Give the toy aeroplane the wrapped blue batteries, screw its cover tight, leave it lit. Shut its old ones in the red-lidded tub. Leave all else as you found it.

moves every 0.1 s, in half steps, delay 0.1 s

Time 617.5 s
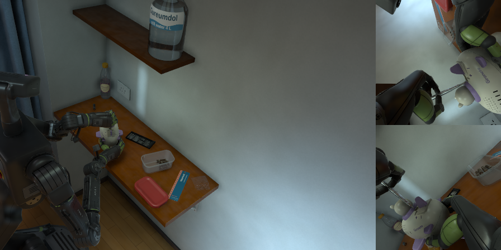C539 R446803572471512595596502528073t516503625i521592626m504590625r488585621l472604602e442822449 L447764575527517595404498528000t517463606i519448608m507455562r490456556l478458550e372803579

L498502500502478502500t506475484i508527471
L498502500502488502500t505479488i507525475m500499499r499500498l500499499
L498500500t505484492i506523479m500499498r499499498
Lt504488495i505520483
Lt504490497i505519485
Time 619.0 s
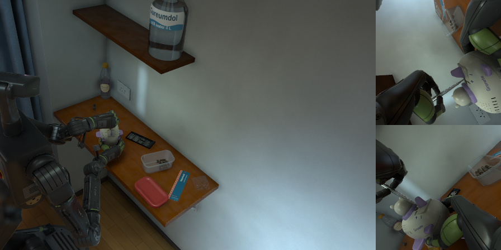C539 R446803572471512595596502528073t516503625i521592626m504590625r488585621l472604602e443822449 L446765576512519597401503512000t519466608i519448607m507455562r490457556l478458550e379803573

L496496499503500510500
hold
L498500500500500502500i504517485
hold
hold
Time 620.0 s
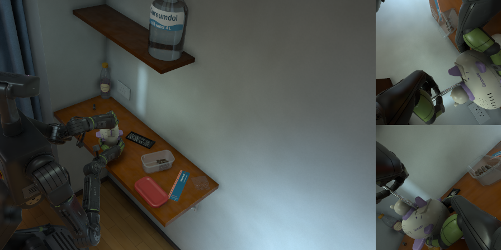C539 R446803572472512595596502528073t516503625i521592626m504590625r488585621l472604602e443822449 L446766576512519597401498513000t518466608i519448608m507455562r490457556l478458550e379803573

Lt504475485i506523476
L498508502500502502500t505472482i508526472
L498496500502516502500t505470479i508528468
L498486498502528502500t505471480
L498488500502510500500
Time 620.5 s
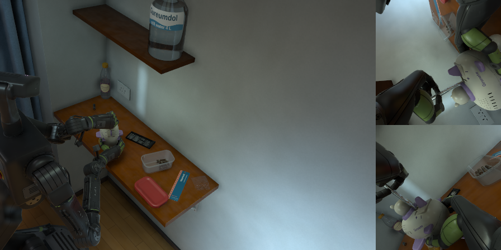C539 R447803572471512595596502529073t516503625i521592626m504590625r488585621l472604602e443822449 L446765575520518596402496521000t518463606i519447608m507455562r490457556l478458550e378803574

L498496500502484500500t504476484i508528471
L500500498502480500500t504481488i507526475m500499498r500499498l500499499
L500500498502486500500t503485492i506523479
Lt502489495i505520483
L498498500500498500500t502490496i505519485
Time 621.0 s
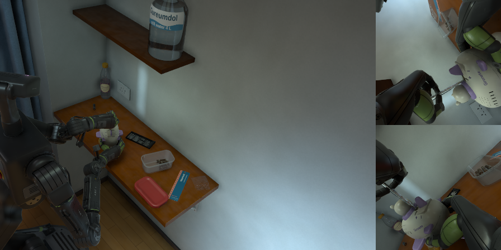C539 R447803572471512595596502529073t516503625i521592626m504590625r488585621l472604602e443822449 L446765575512517598401496513000t518463606i519447607m507454561r490456554l478457549e380802574

Lt502488495m500500501r500500501l501500501
hold
hold
L500498500
L502498500498502498500
L502500500
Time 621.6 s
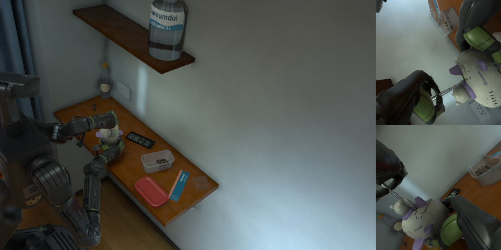C539 R446803572471512595596502529073t516503625i521592626m504590625r488585621l472604602e443822449 L446765575512517598401496512000t518465607i519448608m507454561r490456555l478457550e380802573

Lt501486494m500501501l500501501
hold
hold
L498500498500500498500
hold
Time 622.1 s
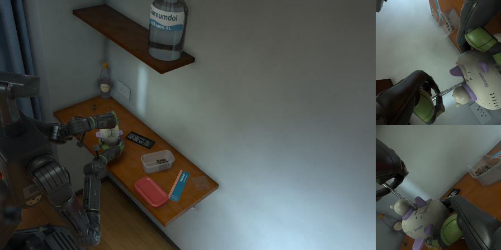C539 R446803572471512595596502529073t516503625i521592626m504590625r488585621l472604602e443822449 L446765575513518598401497513000t518465607i519448608m507455562r490456555l478458551e380802573

L498500500
L498502500
hold
hold
hold
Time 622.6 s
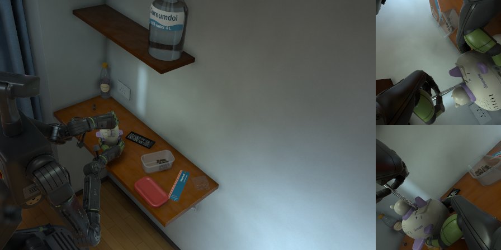C539 R446803572471512595596502529073t516503625i521592626m504590625r488585621l472604602e443822449 L446766575513518598401498513000t518465607i519448608m507455562r490456555l478458551e379803573

L498496500498500498500
L500494500
hold
L498498500
hold
L498500500
hold
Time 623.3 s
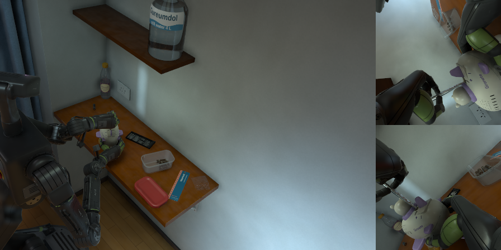C539 R446803572471512595596502528073t516503625i521592626m504590625r488585621l472604602e443822449 L447765575513519597401499513000t518465607i519448608m507455562r490456555l478458551e380803573

hold
L496506501497498496500
L496514503495498497500
L498512500496500499500
L498510502t503483492i505520482
Lt505480489i506522479
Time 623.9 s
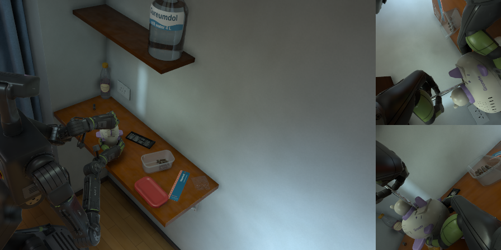C539 R446803572472512595596502528073t516503625i521592626m504590625r488585621l472604602e443822449 L446766575513521597401501513000t516465607i519448608m507455562r490456555l478458551e379804572

L498508502t506477487i507524476
Lt506474484i507526472
L498508502500504500500t507471480i509528468
L496508503498524498500
L494510503495548497500i509528467
